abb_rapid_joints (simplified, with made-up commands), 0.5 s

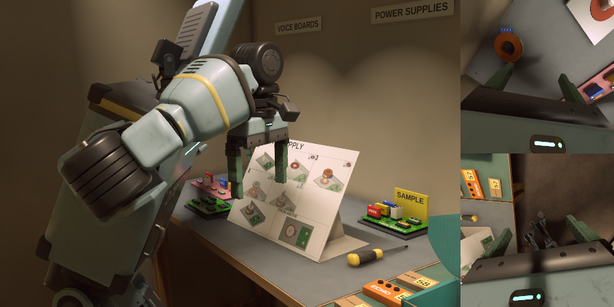R joints 146 72 -86 116 -65 115 -95, 368 -370 298, 0 0 -100, -57 -82 0, 110. L joints 141 107 -101 67 -95 95 120, 242 788 101, 13 -5 -99, -35 -94 0, 92. Torso joints 415. Base. Camera 444 -1173 518, -15 97 -20, 99 15 -5
T_ROB_R: MoveAbsJ [146.4,72.4,-86.0,116.2,-65.2,115.1,-95.5], v10, fine, tool0;
T_ROB_R: g_MoveTo 110.0;
T_ROB_L: MoveAbsJ [140.5,107.0,-100.7,67.0,-94.6,95.1,120.3], v10, fine, tool0;
T_ROB_L: g_MoveTo 92.0;
Set_torso [415.3];
Set_base [0.0,0.0,0.0];

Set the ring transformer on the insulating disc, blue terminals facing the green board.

T_ROB_L: MoveAbsJ [141.2,97.8,-109.1,51.0,-89.7,81.4,149.2], v150, fine, tool0;
